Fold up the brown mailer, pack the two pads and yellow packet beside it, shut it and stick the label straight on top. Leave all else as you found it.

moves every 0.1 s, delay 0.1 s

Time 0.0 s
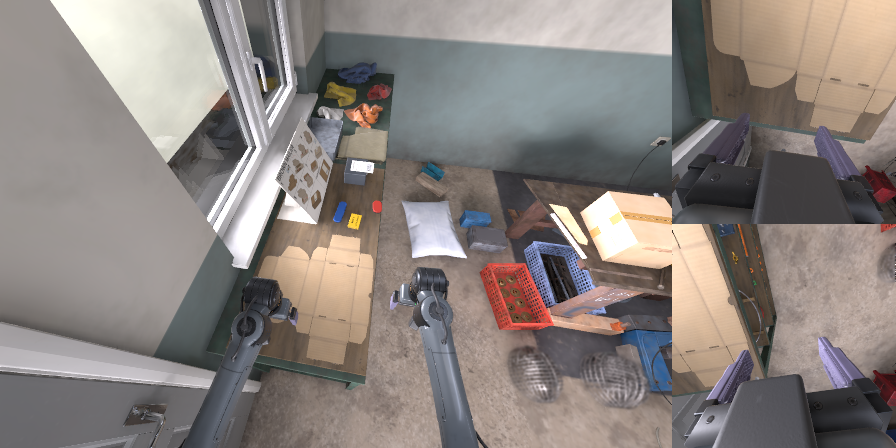C555 R558705310500600500599500483094e556650219 L456703302500600500598500483094e433655214 E510555

hold
R500499501
R500498504502499499500
R499495511505498497500
R497492517509498495500
R496489524512497494500
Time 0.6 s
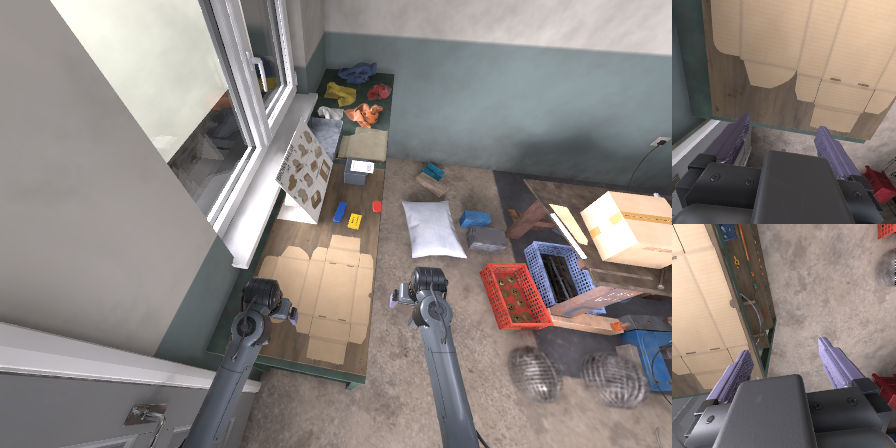C555 R558704312502600503599499484094e557650220 L456703302500600500598500483094e433655214 E510555

R493486528515495494500
R487482532518493494500
R480480533521492495500e519498501
R472479532523490496500e524497501
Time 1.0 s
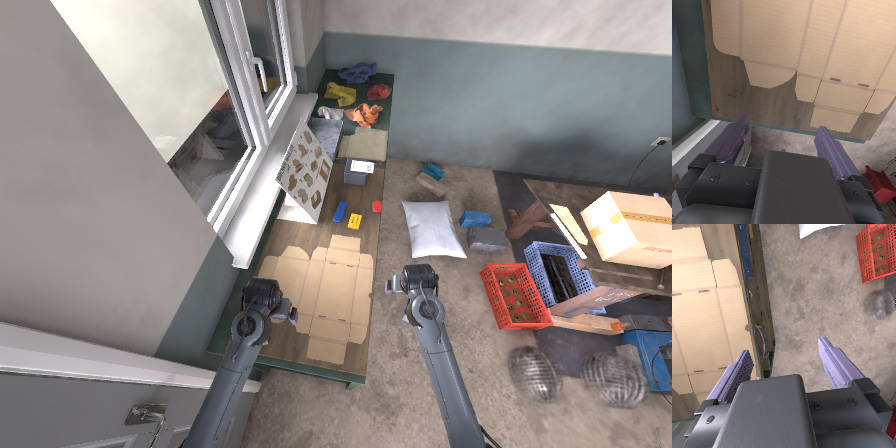C555 R554698324510596526599492490094e562649220 L456703302500600500598500483094e433655214 E510555

R462479527523487499500e524496501
R450482519522484502500e524496500
R441486508521482505500e526495499
R434493492518479509500e527494497
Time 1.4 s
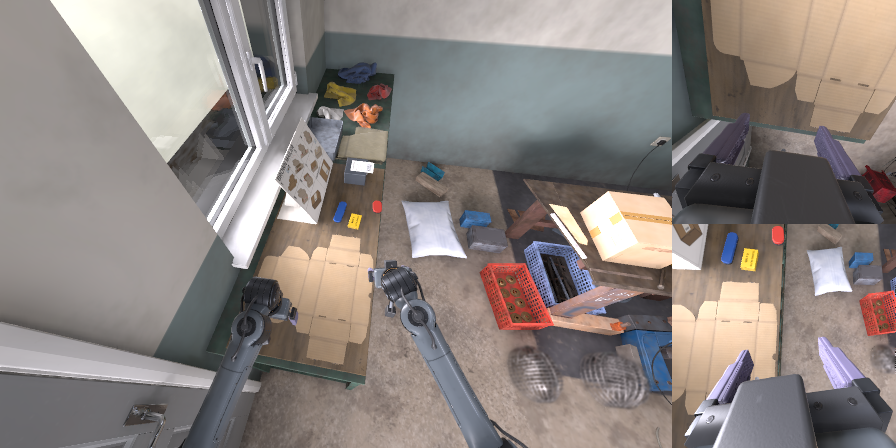C555 R538689336504581558599491506094e572648221 L456703302500600500598500483094e433655214 E510555

R430500475514476512500e529492496
R429508457509475514500e530491497
R434516447503473515500e529488503
R446521451498470510500e523482517
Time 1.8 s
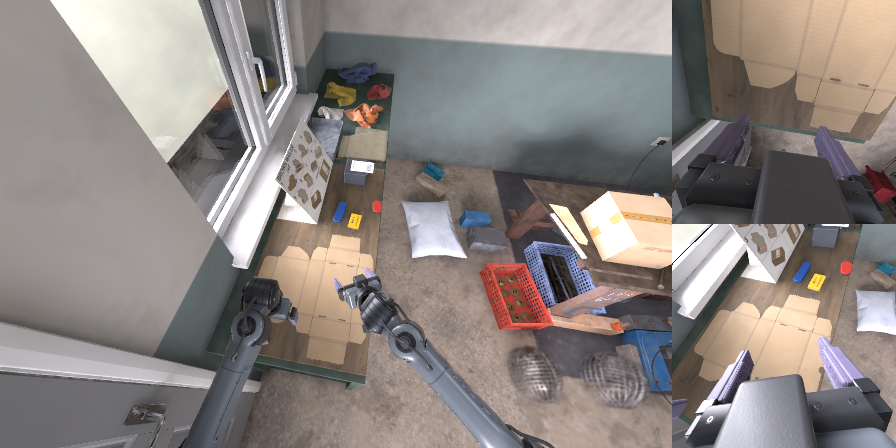C555 R508688326471565570593502537094e584644221 L456703302500600500598500483094e433655214 E510555

R463525460495470503500e518476530
R482528465493472499500e514473535
R501532465490474497500e513472533
R517533466487478495500e512471531
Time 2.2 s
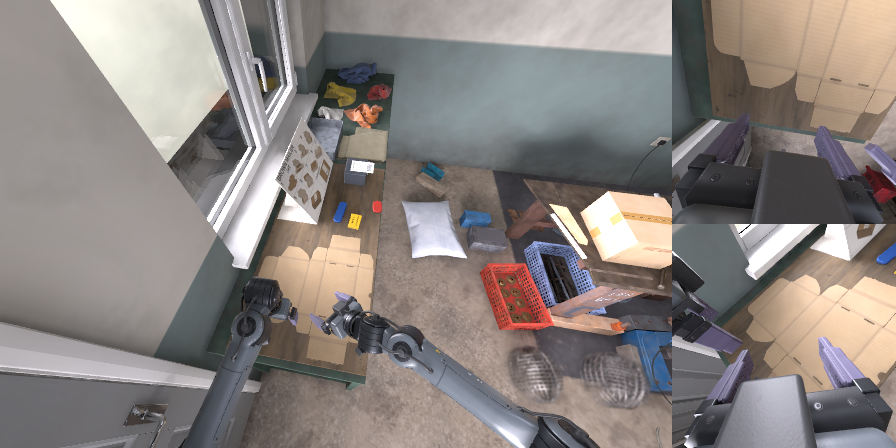C555 R491699307440566546569511572094e592635231 L456703302500600500598500483094e433655214 E510555

R531531470485482493500e511470529
R541527473484485491500e510471525
R547522477484489491500e509472521
R550516481485493491500e508474518
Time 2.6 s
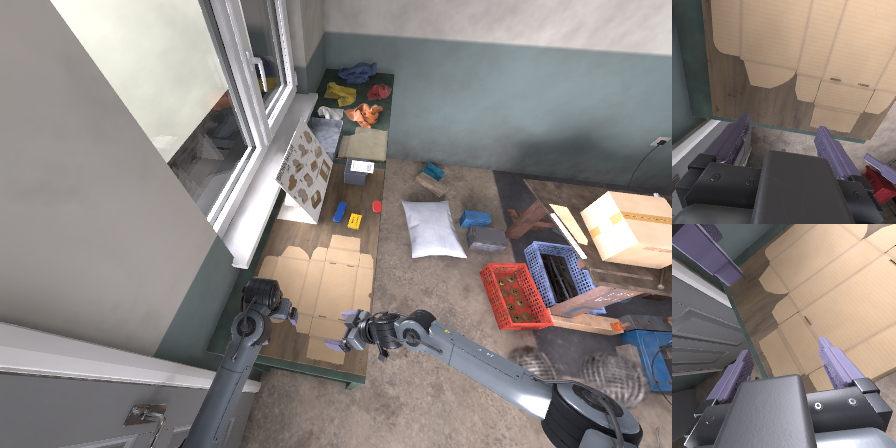C555 R502712294438578514548523585094e598623243 L456703302500600500598500483094e433655214 E510555

R549511485486495491500e506476515
R544507489488497492500e504480513
R537504492490498493500e503484510
R530502494492499494500e502488507
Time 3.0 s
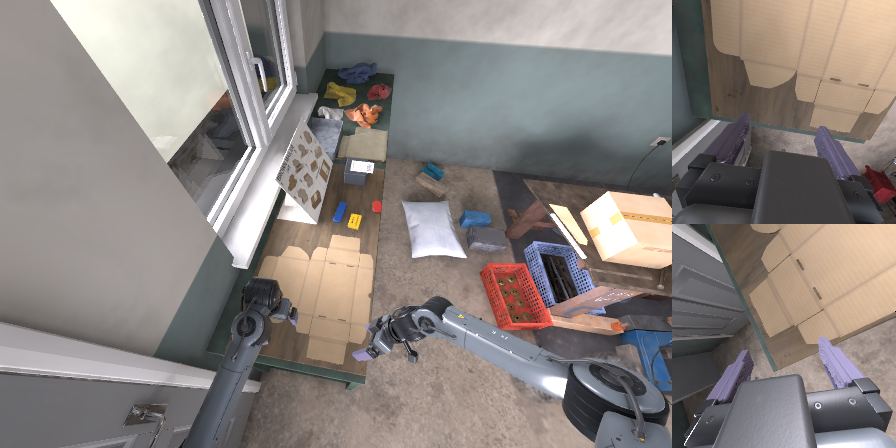C555 R523718286448585493545534583094e601613249 L456703302500600500598500483094e433655214 E510555

R521500497495500496500e502491505
R511500499497500498500
hold
R499500499
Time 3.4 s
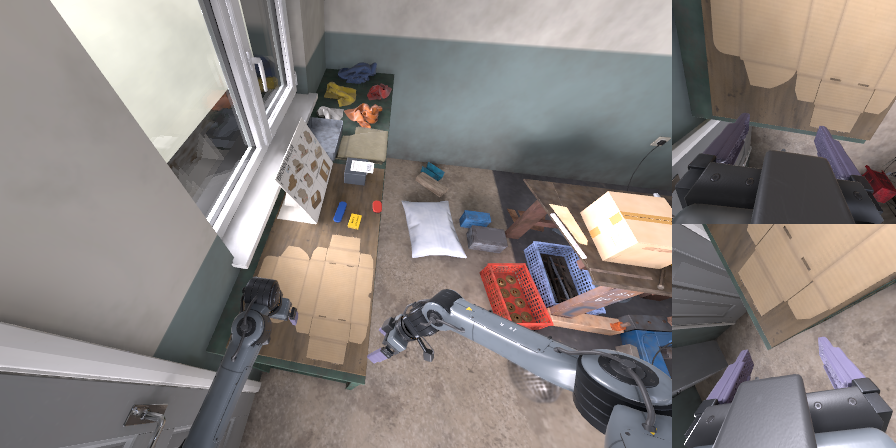C555 R532718285453587485547538580094e602609251 L456703302500600500598500483094e433655214 E510555

hold
hold
hold
L501501501501501500500
L502502502502503501500
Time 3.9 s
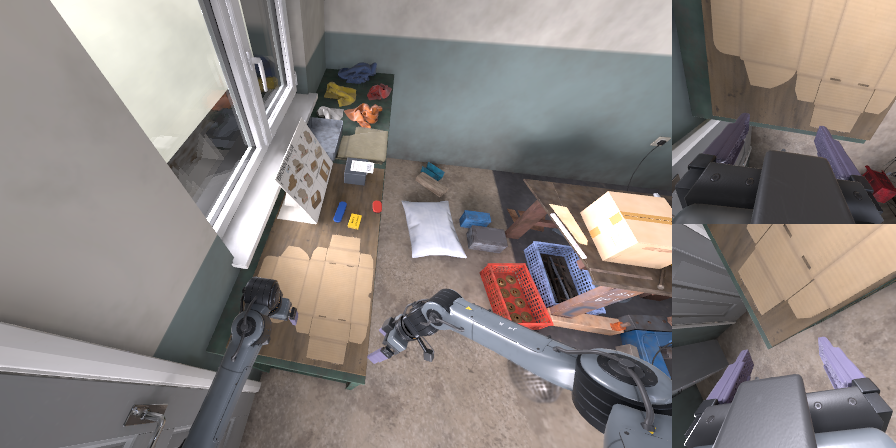C555 R532718285454587485546539580094e602609251 L456703302500600500598500483094e433655214 E510555

L504503503504506503500
L506505503507509503500
L510507503509513503500
L515510500510516503500
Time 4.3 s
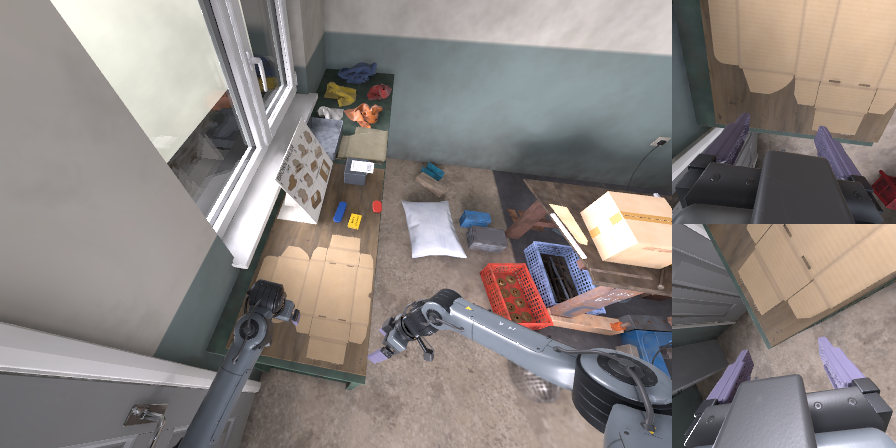C555 R532718285454587485546539580094e602609251 L457704303497600507597505474094e429655214 E510555

L520512497510519503500
L526515491510522501500
L533517482510524499500e473495494
L542519471509526496500e472494496
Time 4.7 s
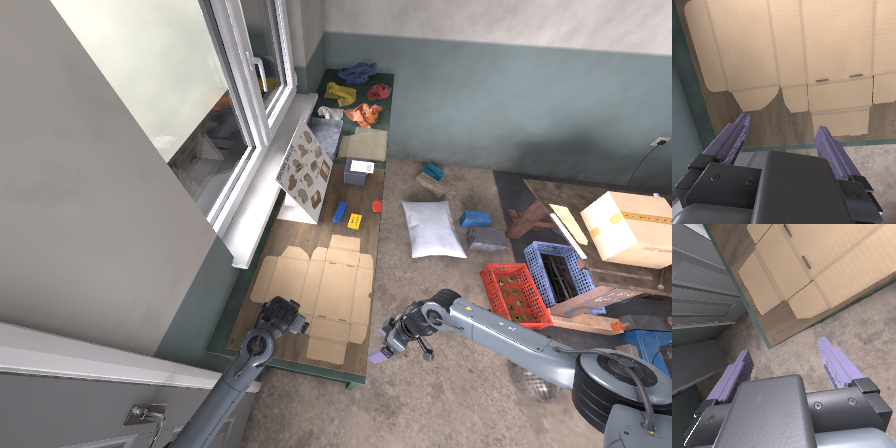C555 R532718285454587485546539580094e602609251 L466709302497597522585514449094e420654212 E510555

R500500500 L551518461506527493500e477494499
L562514452503527490500e485496504
L572508446501526487500e494498510
L580499442498524485500e505501518
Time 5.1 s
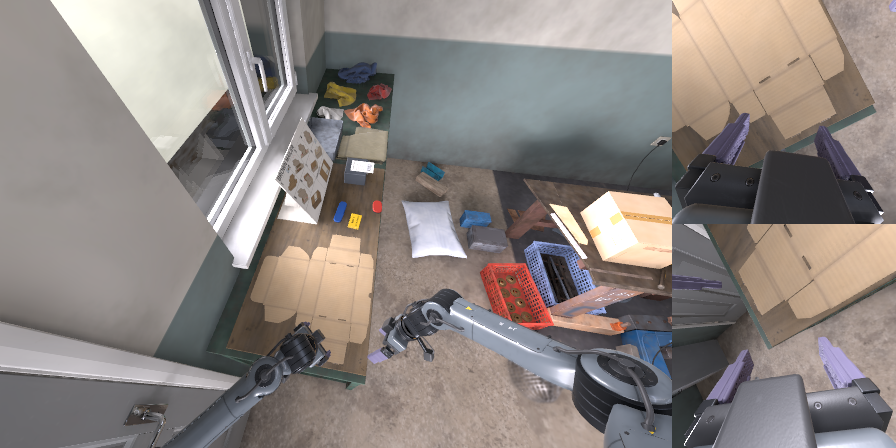C555 R532718285454587485546539580094e602609251 L488717285516594530560514421094e409651213 E510555

L585489441496523485500e517503527
L586480441495522487500e528503534
L579475442495522489500e536501539
L566476443495522492500e538497542
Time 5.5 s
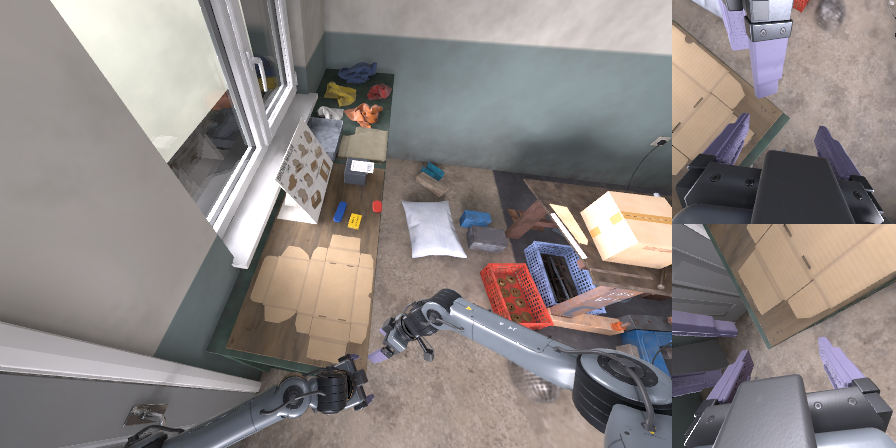C555 R532718285454587485546539580094e602609251 L524713260543589515531501405094e416652225 E510555

L549480444496521497500e539493543
L531487447498520501500e538489542
L514495452499520504500e535485540
L498503460500518507500e533482538
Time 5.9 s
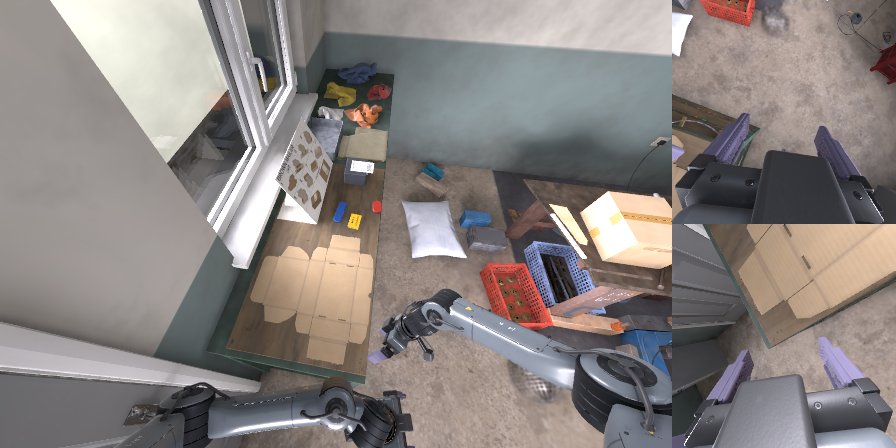C555 R532718285454587485546539580094e602609251 L546705235550587496500495400094e431649243 E510555

L485508471501515510500e530480536
L475513482503512513500e528479532
L468516493505510514500e525478529
L464517502506508514500e522477526
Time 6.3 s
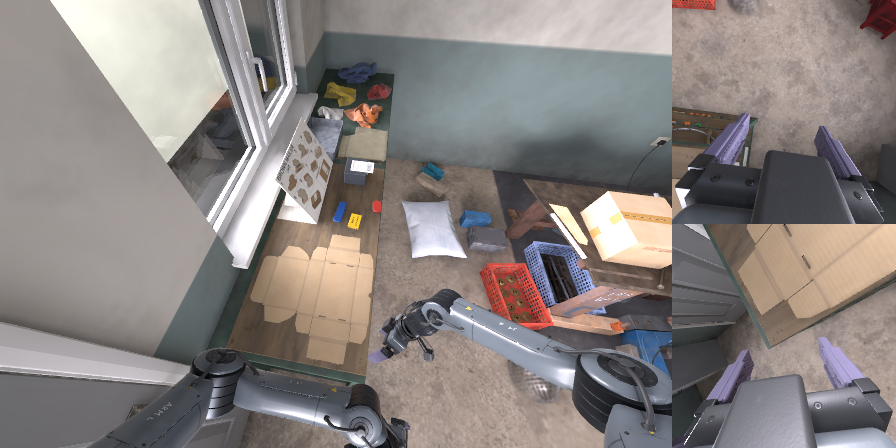C555 R532718285454587485546539580094e602609251 L540709221535593488478496403094e444641258 E510555

L463516510507506514500e519478522
L464514516507504513500e517480519
L467511519507502512500e514482516
L472508520507501510500e512485512
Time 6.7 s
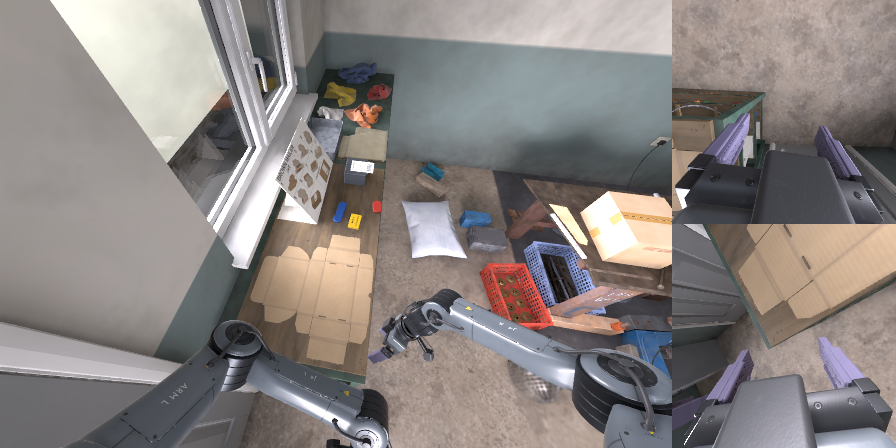C555 R532718285454587485546539580094e602609251 L524716224515599495469500405094e451632268 E510555

L478505517506501508500e510487509
L484503514505501506500e508491506
L491501508e505495503
L496501504501500501500
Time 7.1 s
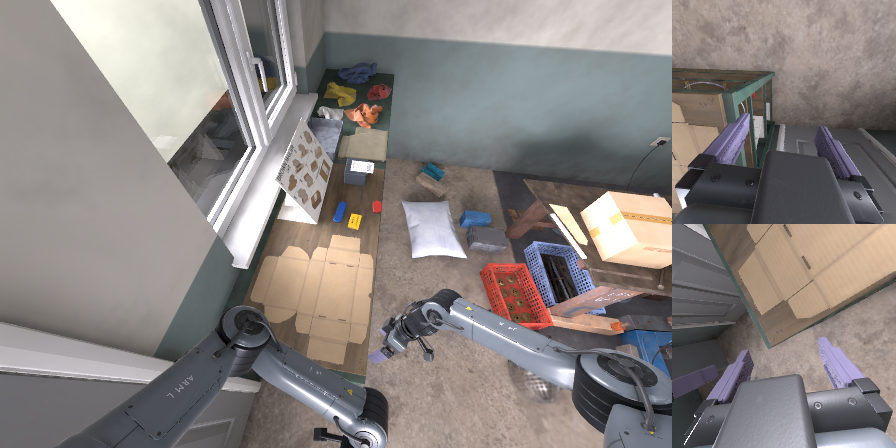C555 R532718285454587485546539580094e602609251 L513719232503600504468504405094e455626272 E510555

hold
hold
hold
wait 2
B501498502
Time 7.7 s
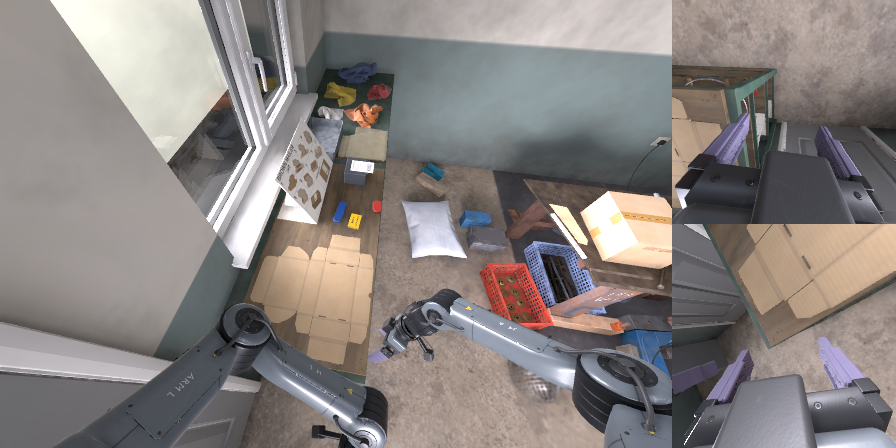C555 R532718285454587485546539580094e602609251 L512719233502600505468505406094e455626273 E510555

B502495507
B503491514
B504487521
B506483527
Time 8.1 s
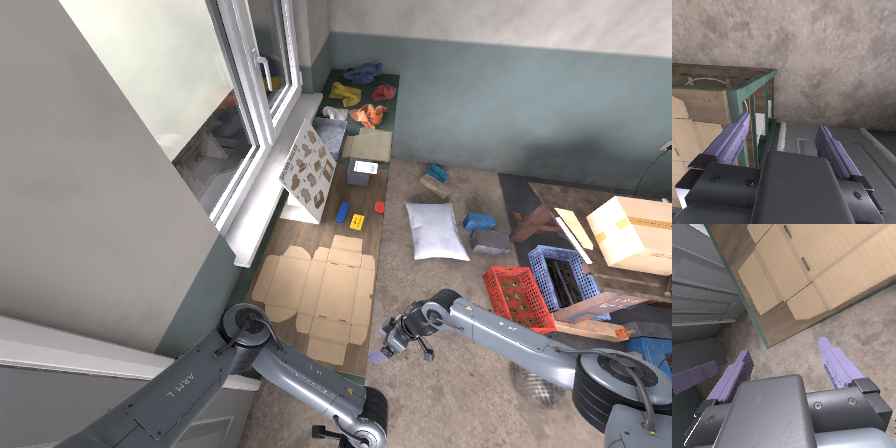C555 R532718285454587485546539580094e602609250 L512719233502600505468505406094e455626273 E510555

B508479533
B509475538
B511472544
B512468549
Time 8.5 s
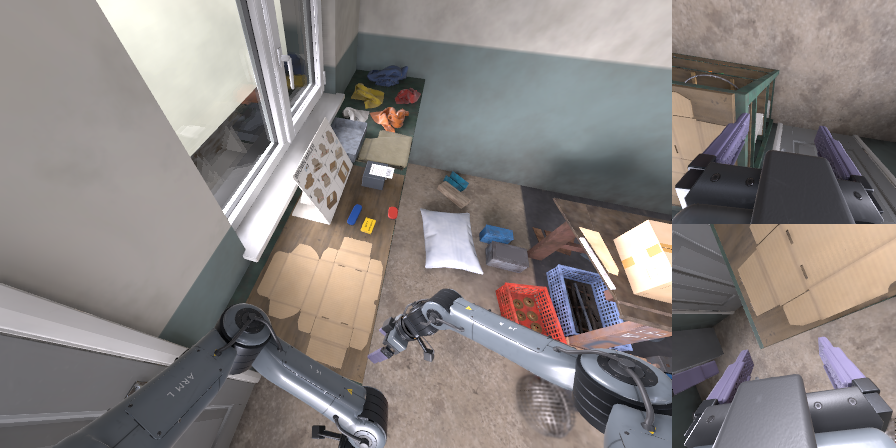C555 R532718285454587485546539580094e601609249 L512719233502600505468505406094e455626273 E510555

B514465554
B515463559
B516460563
L500500500 B517457567
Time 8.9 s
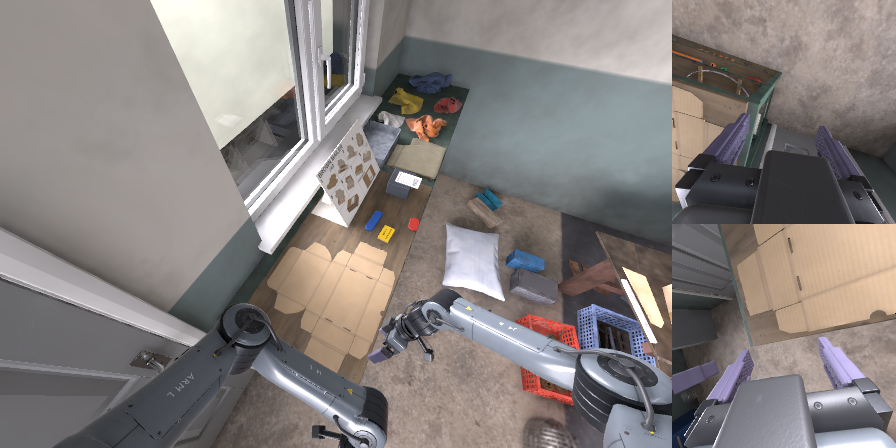C555 R532718285454587485546539580094e601609248 L512719233502600505468505406094e455626274 E510555

B519455571
B520453574
B520451577
B520450579
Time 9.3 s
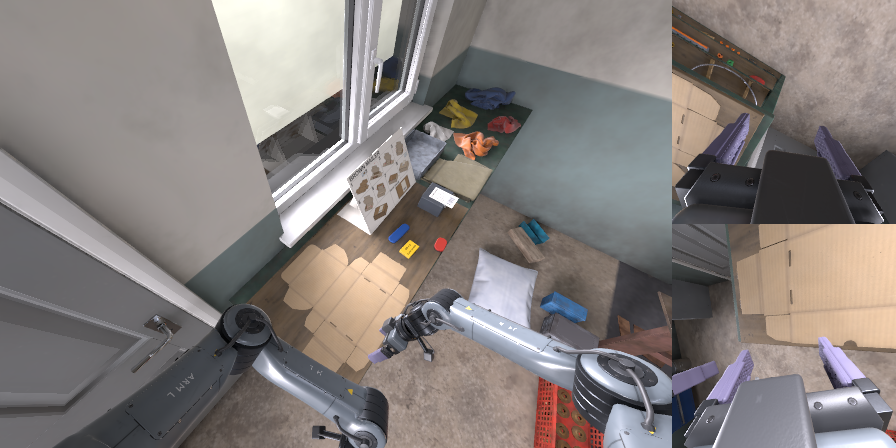C555 R532718285453587485546539580094e601609247 L512719233502600505468505406094e455626274 E510555

B521449581
B522448583
B523448584
B523447584
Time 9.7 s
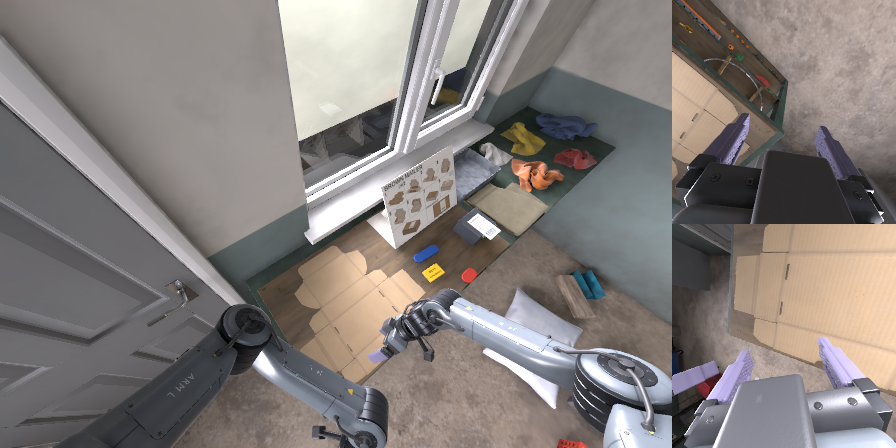C555 R532718285453587485546539580094e601609247 L512719233502600505468505406094e455626274 E510555

B523447584
B522447583
B522448582
B521449581
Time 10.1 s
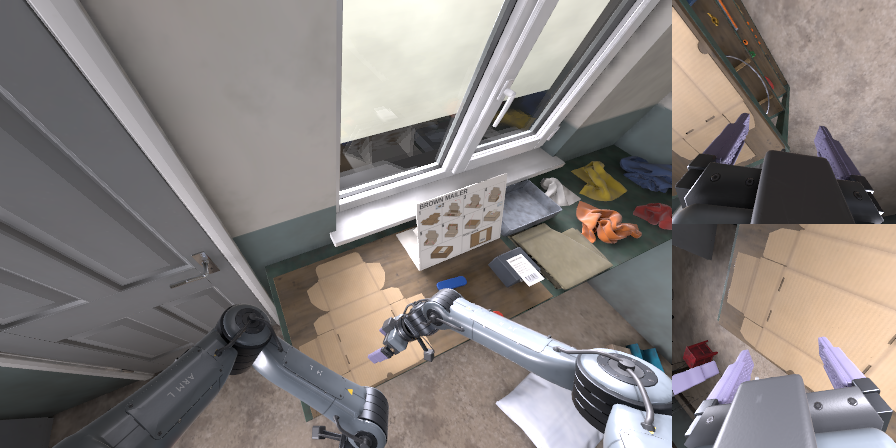C555 R532718285453587485546539580094e600609247 L512719233502600505468505406094e455626274 E510555

B521450579
B520452577
B519454574
B518455570
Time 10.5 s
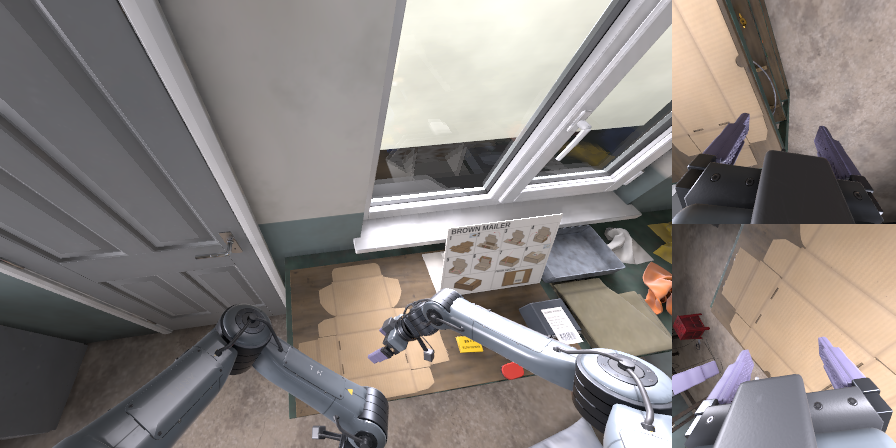C555 R533718285454587485546539580094e601609247 L513719233502600505468505406094e455626274 E510555

B517457566
B516460563
B515463559
B514466554
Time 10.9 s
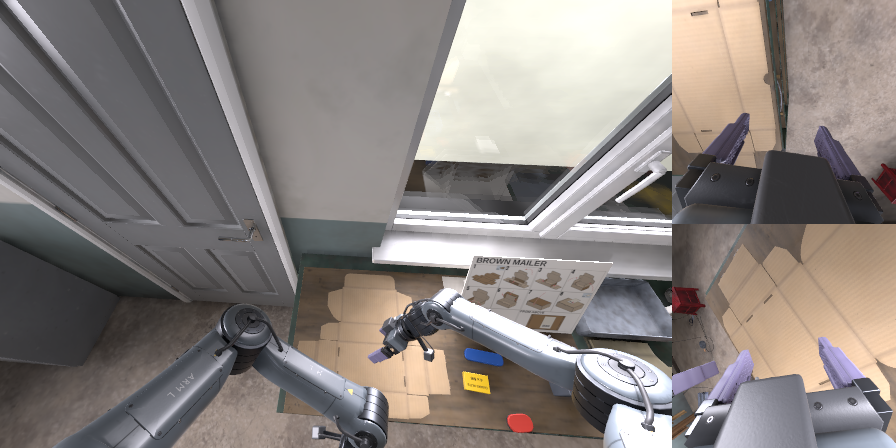C555 R532718285454587485546539580094e601609248 L513719233502600505468505406094e455626273 E510555

B512469548
B510472543
B509476538
B508480532
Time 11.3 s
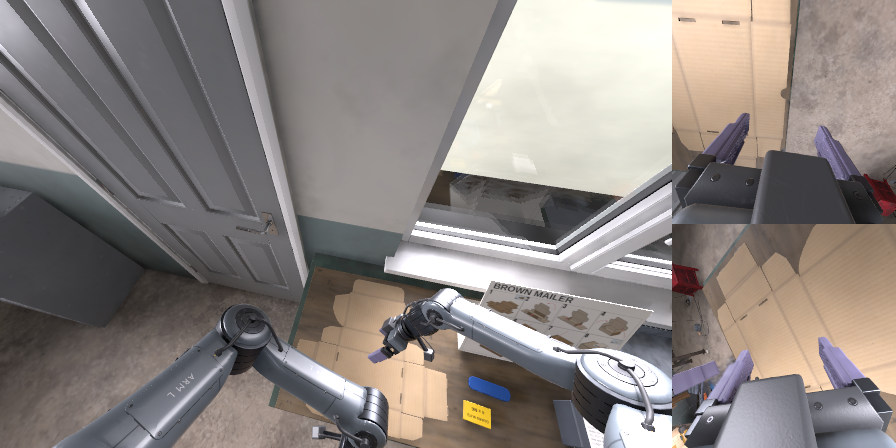C555 R532718285454587485546539580094e601609249 L512719233502600505468505406094e455626273 E510555

B506484525
B504487519
B503491513
B502496507
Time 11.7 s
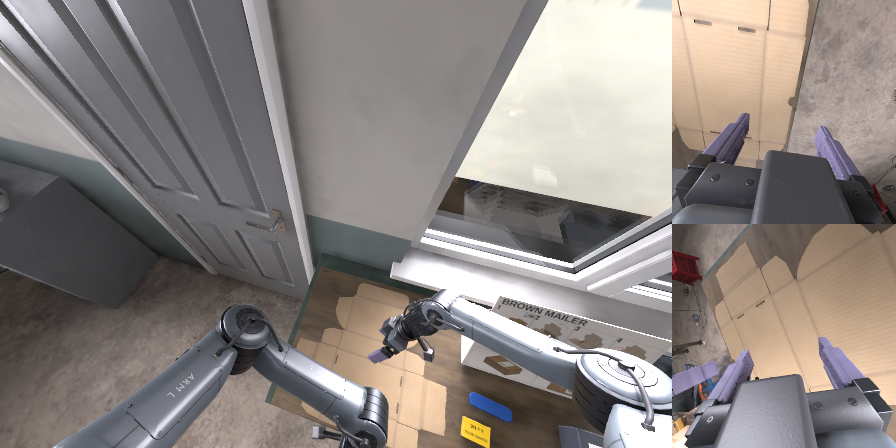C555 R532718285454587485546539580094e602609250 L512719233502600505468505406094e455626273 E510555

hold
hold
hold
hold
